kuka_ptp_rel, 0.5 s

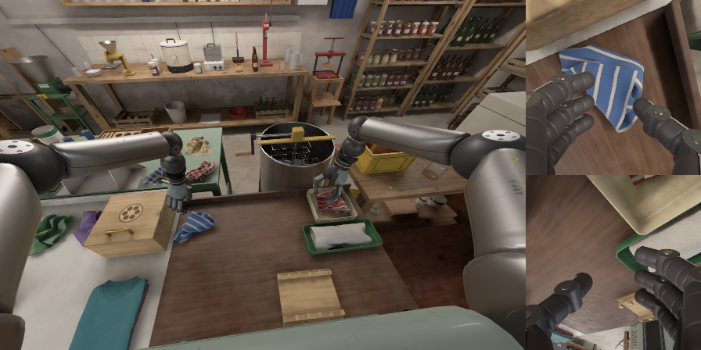R joints 91 46 -110 72 -72 27 -116, 559 -311 177, -17 31 -94, -61 -78 -15, 39, tips 0 -29 145, 23 28 147, 0 28 147, -23 28 147. L joints 93 29 -117 75 -73 5 -69, 593 278 146, -5 15 -99, 90 -42 -11, 36, tips 0 28 145, 23 -26 147, 0 -26 147, -23 -26 147. Torso joints 850. Base. Camera 137 -9 777, 68 -7 -73, -11 -99 0

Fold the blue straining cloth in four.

R: PTP_REL {A1 -5.72, A2 7.06, A3 8.52, A4 9.00, A5 3.02, A6 3.68, A7 17.98}
R: GRIP(29.4)
R: SET_thumb({thumb_x 0.0, thumb_y 5.5, thumb_z -0.1})
R: SET_index({index_x 0.0, index_y -4.9, index_z -0.1})
R: SET_middle({middle_x 0.0, middle_y -5.1, middle_z -0.1})
R: SET_ring({ring_x 0.0, ring_y -5.3, ring_z -0.1})
L: PTP_REL {A1 -2.09, A2 -4.23, A3 -2.29, A4 -6.80, A5 0.48, A6 0.46, A7 -3.95}
L: GRIP(35.9)
